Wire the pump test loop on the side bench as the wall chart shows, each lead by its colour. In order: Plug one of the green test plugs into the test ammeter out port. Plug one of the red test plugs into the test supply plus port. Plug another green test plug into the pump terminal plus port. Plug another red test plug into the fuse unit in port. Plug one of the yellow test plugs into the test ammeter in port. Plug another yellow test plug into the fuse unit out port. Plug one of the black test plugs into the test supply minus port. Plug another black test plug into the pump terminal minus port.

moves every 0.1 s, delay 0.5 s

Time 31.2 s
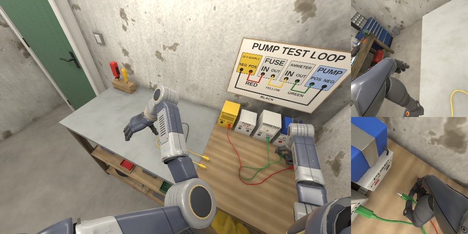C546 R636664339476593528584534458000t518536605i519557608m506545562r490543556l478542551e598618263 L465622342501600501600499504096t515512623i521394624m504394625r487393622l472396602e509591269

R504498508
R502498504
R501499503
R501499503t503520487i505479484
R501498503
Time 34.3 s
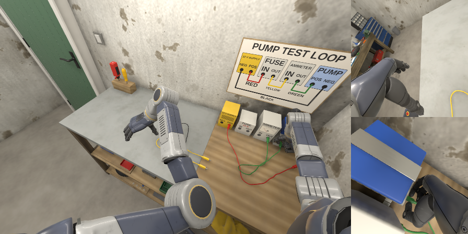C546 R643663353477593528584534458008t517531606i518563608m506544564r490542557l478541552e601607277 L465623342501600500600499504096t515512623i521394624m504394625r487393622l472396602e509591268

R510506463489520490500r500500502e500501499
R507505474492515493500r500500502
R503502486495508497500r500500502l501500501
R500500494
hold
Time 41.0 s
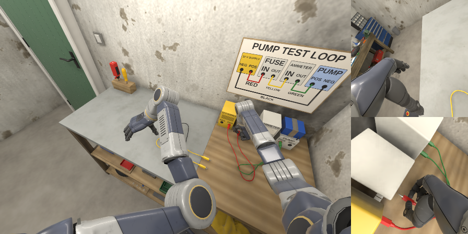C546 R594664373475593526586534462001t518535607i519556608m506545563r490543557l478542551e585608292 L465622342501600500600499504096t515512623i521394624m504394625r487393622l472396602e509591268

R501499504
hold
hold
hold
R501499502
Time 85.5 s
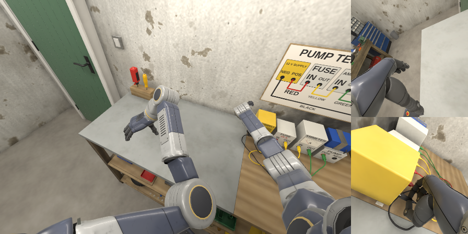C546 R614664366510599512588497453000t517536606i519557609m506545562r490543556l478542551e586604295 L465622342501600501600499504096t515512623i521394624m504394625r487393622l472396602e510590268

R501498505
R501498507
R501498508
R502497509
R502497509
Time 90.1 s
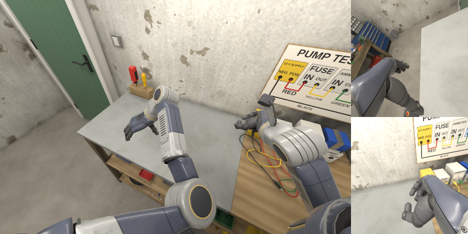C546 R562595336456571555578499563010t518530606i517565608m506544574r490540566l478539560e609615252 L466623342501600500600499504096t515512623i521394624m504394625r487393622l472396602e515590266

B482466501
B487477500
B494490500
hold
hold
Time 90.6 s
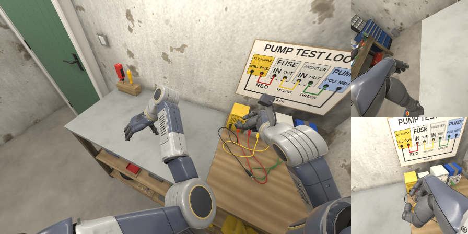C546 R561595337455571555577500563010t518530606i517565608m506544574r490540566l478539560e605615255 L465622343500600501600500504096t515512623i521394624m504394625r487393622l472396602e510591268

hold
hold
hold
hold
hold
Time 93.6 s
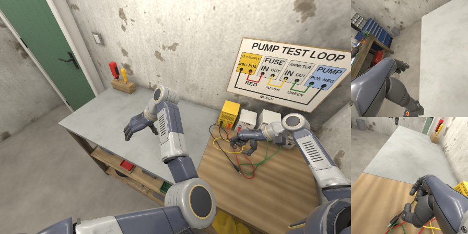C546 R574643331483595474415499552012t518528606i517566608m506544574r490540566l478539560e613604259 L465622342500600500600499504096t515512623i521394624m504394625r487393622l472396602e509590268

R502513497505484500500
R500506498503492500500
R500501498501497500500
hold
hold
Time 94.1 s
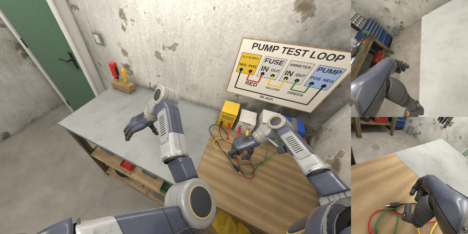C546 R578658329500598483400500498012t518528606i517566608m506544574r490540566l478539560e610603268 L465622342501600500600499504096t515512623i521394624m504394625r487393622l472396602e509591268

R496506500500498499500i500499499
R494513501500496499500t500503499i501496498m500500499l501501499
R493517501500496500500t500501500i500499500m500500501l501500500
R494518500500496500500t500505499i500496499m500500499r500500499l500500499e495502509
R496516499t501508497i501493497m500500497r500500497l500500497
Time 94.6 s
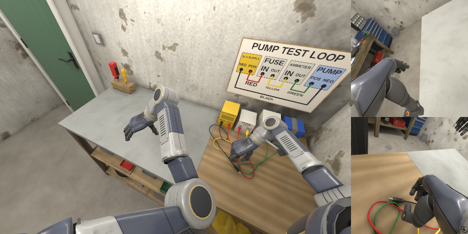C546 R578661329501599486401500487012t518528606i517566608m506544574r490540566l478539560e610603268 L465622342501600500600499504096t515512623i521394624m504394625r487393622l472396602e509591268

R499512497t500499501i500500501m500500501r500500501l500500501
R501509495m500500502l500500501
R501505494t499495502m500500502r500500502
R502502493
R502501493i500501500
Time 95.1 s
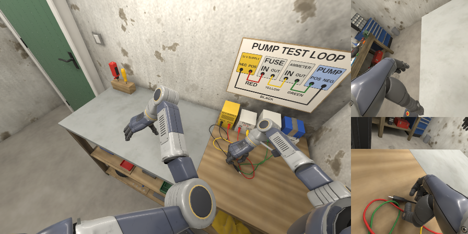C546 R576668329503599486402500480007t518532606i518563607m506544573r490540565l479539559e607604272 L465622342501600500600499504096t515512623i521394624m504394625r487393622l472396602e509590268

R502501493
R502500494t502499501
R501500495
Rt503499501
Rt504499501
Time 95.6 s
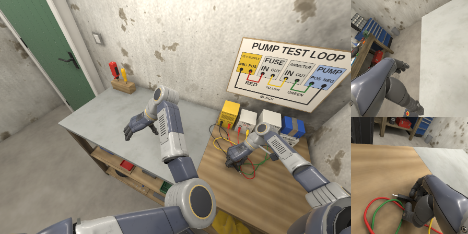C546 R577672327503599486402500480008t516530606i518564608m506544574r490540566l478539559e607606270 L465622342501600500600499504096t515512623i521394624m504394625r487393622l472396602e510590268

R500500498t503503501i500496500
Rt502505500i500495500
Ri500495500
Ri501495500
Ri501494500
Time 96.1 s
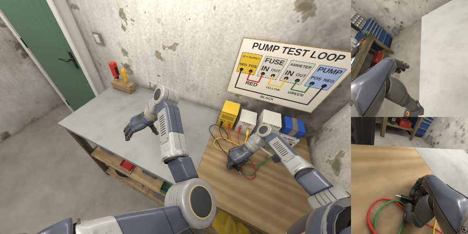C546 R578672326503599486402500480009t516530606i518564608m506543574r490540566l478539559e608606268 L465622342501600500600499504096t515512623i521394624m504394625r487393622l472396602e510590268

Rt502502498i501495497
Rt503513493i503487491m500500498r500501498l501501498
Rt504519490i504483488m500500497r500500497
Rt503516492i503485491m500500497r500500497l501500497
Rm500500497r500500497l500500498
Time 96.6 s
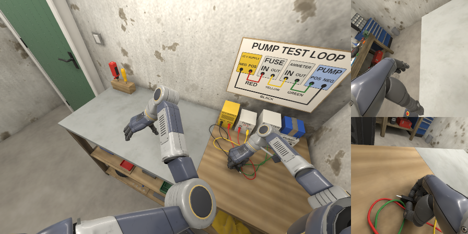C546 R578672326503599486402500480003t516533606i518559609m506543574r490540566l478539559e608606268 L465622342500600500600499504096t515512623i521394624m504394625r487393622l472396602e509590268

Rt503517491i504484490m500500497r500500497l500500498
Ri503483489m500500497r500500497l500500498
Rt503518490m500500497r500500497l501501498
R499499499
R499489499500502500500t503519489i504482488m500501498r500501498l500501498
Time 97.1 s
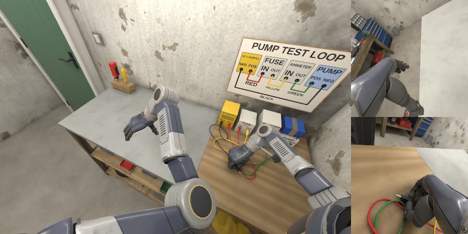C546 R578672326503599486402500480001t517534606i519557608m506543571r490540563l479540557e608606268 L465622342501600500600499504096t515512623i521394624m504394625r487393622l472396602e509590268

R500477500500506500500t503520488i504481487m500501498
R501469504501516499500e509494488
R501468506500525497500t503521487i505480485m500500498r500501499
R501472508500529497500
R501477509500530497500
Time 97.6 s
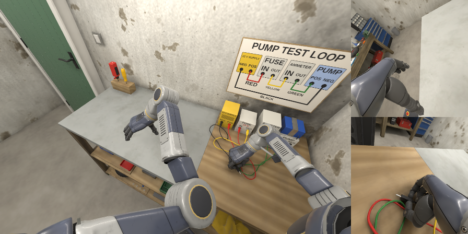C546 R578671326503599486402500480000t517535606i519557608m506544567r490540559l479541554e608606268 L465622342501600500600499504096t515512623i521394624m504394625r487393622l472396602e509590268

R501481509500531498500t503522486i505478484r500501499l500501499e503502483
R501483508499531498500
R502483508499531497500t503523485i505478483m500501499r499501499
R502483508499531497500
R501482508498530498500
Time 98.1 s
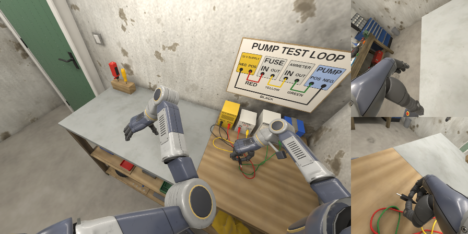C546 R579656330501599485403505525000t518535606i518557608m507544564r490542558l478541553e612605259 L465622342501600500600499504096t515512623i521394624m504394625r487393622l472396602e509590268

R501483509498530499500
R502483509498531498500e502498497
R503483508498531498500e503496499
R504485507498531499500e501498501
R507488506498531499500e500500502
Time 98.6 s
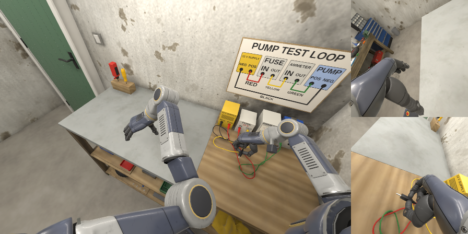C546 R580647334497599484429509570001t518535606i519556609m507545563r490543557l478542552e612606252 L465622342501600500600499504096t515512623i521394624m504394625r487393622l472396602e509590268

R510491504497531500500e500501503
R513493502497531500500e499501503
R517497500497531500500e498502501
R521500499498530500500e497503500
R525504497498530501500e497505498
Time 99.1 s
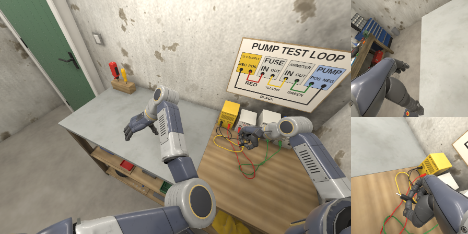C546 R582639340489598483484515598001t518535606i519557609m507545563r489543557l478542552e613606251 L465622342501600500600499504096t515512623i521394624m504394625r487393622l472396602e509590268

R528507495498531501500e496505498
R531510493497531501500
R533511492498531501500
R534513492498531501500
R534513491498530502500e496504499
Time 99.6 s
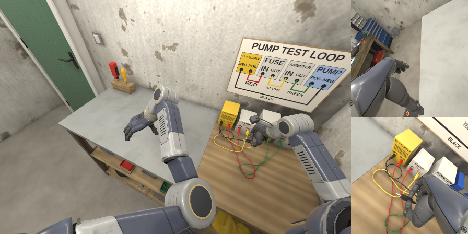C546 R591638341480597487535519592001t518535606i519557609m507545563r489543557l478542552e612607251 L465622342501600500600499504096t515512623i521394624m504394625r487393622l472396602e509590268

R534513491499530502500e498502500
R535513491499530502500
R534513492499530502500
R534512492500531502500i505477482r500501499l500500499
R534513491500531502500
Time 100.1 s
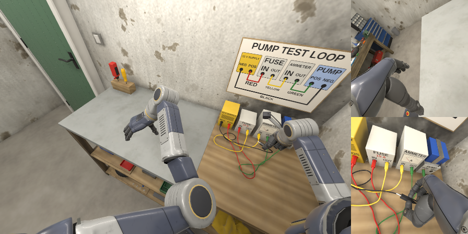C546 R611645337471596498582526552001t518535606i519557609m507545563r489543557l478542552e608611249 L465622342501600500600499504096t515512623i521394624m504394625r487393622l472396602e509590268

R534514492500530502500e501497509
R534516494501529502500e503495511
R533518497501528502500
R525519500501520501500
R515517504500511500500
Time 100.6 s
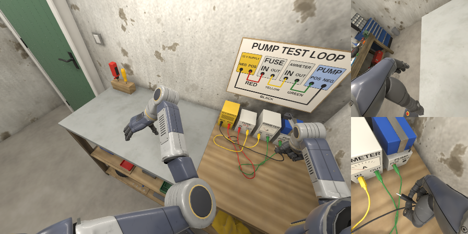C546 R628652334470594513595530504001t518535606i519556609m507545563r490543556l478542551e607613250 L465622342501600500600499504096t515512623i521394624m504394625r487393622l472396602e509590268

R507509503500505500500
hold
hold
R499499498
R499500500
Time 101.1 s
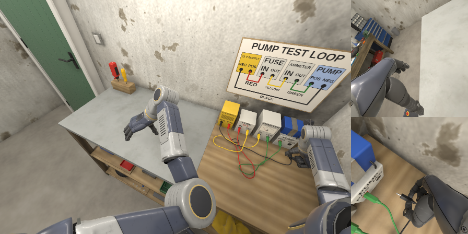C546 R645663334475593526585534460001t518535606i519556609m507545563r490543556l478542551e607611257 L465622342501600500600499504096t515512623i521394624m504394625r487393622l472396602e509591268

R502499506500501500500
R506498512
R509499517499501500500
R509499518499501500500
R508498516
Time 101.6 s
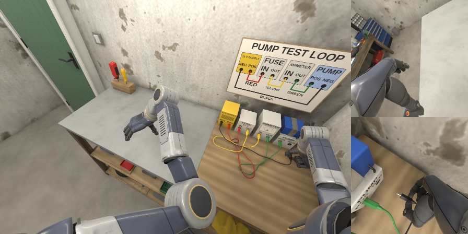C546 R646664334475593527585534459001t518535606i519556609m507545563r490543556l478542551e607611258 L465622342501600500600499504096t515512623i521394624m504394625r487393622l472396602e509591268

R506498512
R503498507
R501499504
R501499503500501499500
R501498503
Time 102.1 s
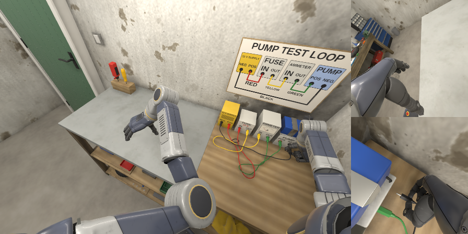C546 R651664343475593526584534457000t518535606i519556609m507545563r490543556l478542551e608605269 L465622342501600500600499504096t515512623i521394624m504394625r487393622l472396602e509590268

R501498503
R501499503
hold
R500498502
hold
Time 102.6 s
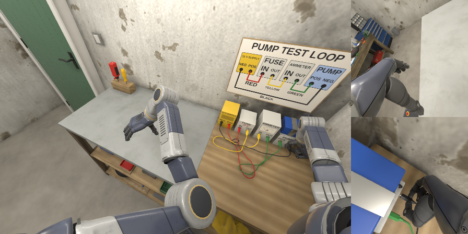C546 R652664346476594526583534456000t518535606i519557609m507545563r490543556l478542551e608603272 L465622342501600501600499504096t515512623i521394624m504394625r487393622l472396602e509591268

hold
R500498503
R500498505
R501497506
R501497507t503522486i506477481
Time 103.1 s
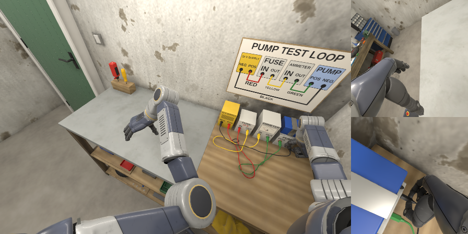C546 R653664347476593526583533456000t518536606i519557609m507545563r490543556l478542551e608602274 L465622343501600500600499504096t515512623i521394624m504394625r487393622l472396602e509591269

R501498509
R501498510
R501497509
R500498506501499500500
hold
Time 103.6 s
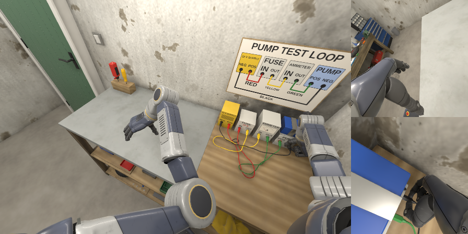C546 R653664349476594526583533456000t517536606i518557609m507545563r490543556l478542551e608601277 L465622343501600501600499504096t515512623i521394624m504394625r487393622l472396602e510591269

hold
R500498504t503517490i504481486
R499498502t501506497i501493496
R499499501t500499500i500501500
R499499500t500498500i500502500
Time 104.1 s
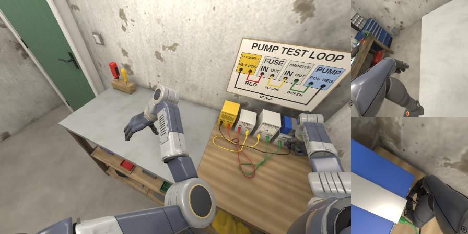C546 R654664350476594526583534456000t516536606i518557609m507545563r490543556l478542551e608600279 L465622343501600501600499504096t515512623i521394624m504394625r487393622l472396602e510591269

Rt500496501i499503500
R498498497t500495502i499504500
R495489492500499499500t500493501i499508499m500499505r500498503l501498503e505502489
R493480486501498497500t501498500i499506499m500498507r500499503l500499503e507506478
R489476478503496494500i500502499m500498507r500498506l501498506
R486476473505494491500m500500506r500499503l500500504
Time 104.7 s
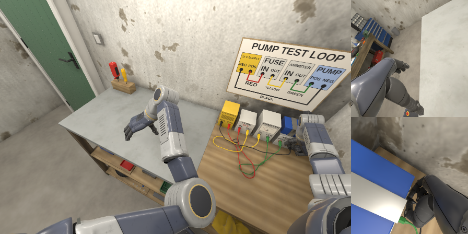C546 R654664349476593527583534456003t516534605i518559609m507545563r490543556l478542551e608600277 L465622343501600500600499504096t515512623i521394624m504394625r487393622l472396602e509590269

R485478471507493488500m500500504r500500502l501500502
R483479468510491486500m500500503r500500502l500500502
R481481466512489485500e476529442
R483485469512488486500r500500502
R485488474511489488500r500500502l501500501e456529461
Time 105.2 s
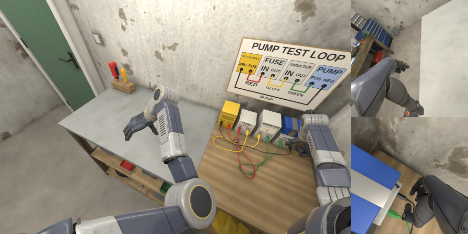C546 R650656343481594529588529461010t517529607i517566608m507543570r490541561l478540555e609607261 L465622342501600500600499504096t515512623i521394624m504394625r487393622l472396602e509590268

R486489478511490490500r500500502e433538482
R489489481510491491500e416539505
R492492482508493492500r500499501l500499501e422528516
R495497487504496495500r500499501e454512511
hold
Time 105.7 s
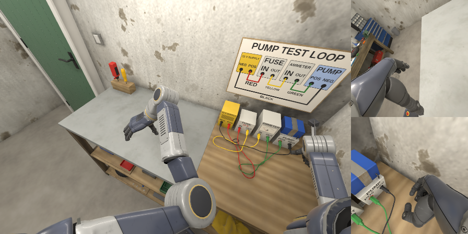C546 R644646329497590544597512480010t517530606i518565608m507543574r490541563l478540558e600619238 L465622342501600500600499504096t515512623i521394624m504394625r487393622l472396602e509590269

hold
hold
hold
hold
hold
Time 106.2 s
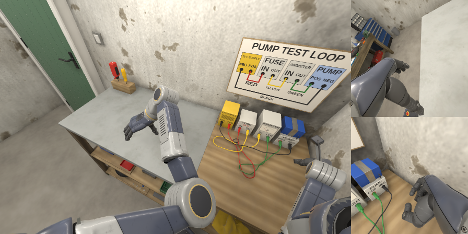C546 R639641320503582557600499496010t517530606i518565608m507543574r490540566l478539560e565634237 L465622343501600500600499504096t515512623i521394624m504394625r487393622l472396602e510590269

hold
hold
hold
hold
hold
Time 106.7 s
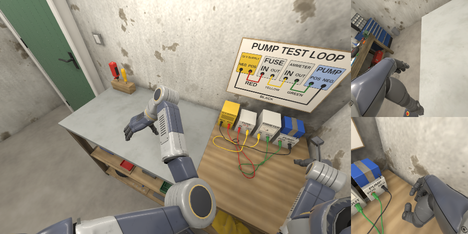C546 R639642320503582557600499496010t517530606i518565608m507543574r490540566l478539560e565634237 L465622343501600500600499504096t515512623i521394624m504394625r487393622l472396602e509590269

hold
hold
hold
hold
hold
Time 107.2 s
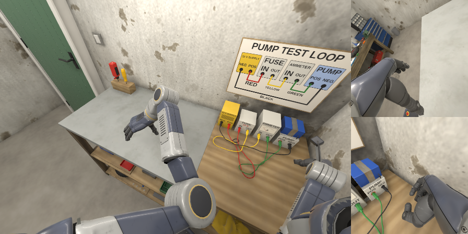C546 R639642320503582557600500496010t517530606i518565608m507543574r490540566l478539560e565634237 L465622343500600500600499504096t515512623i521394624m504394625r487393622l472396602e509590269

hold
hold
hold
hold
hold
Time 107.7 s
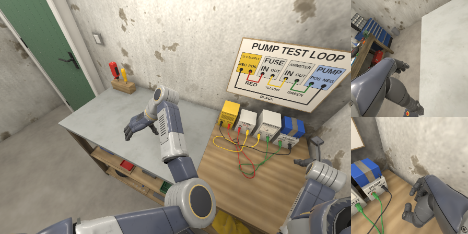C546 R639642320503582557600500496010t517530606i518565608m507543574r490540566l478539560e565634237 L465622343501600500600499504096t515512623i521394624m504394625r487393622l472396602e509590269

done
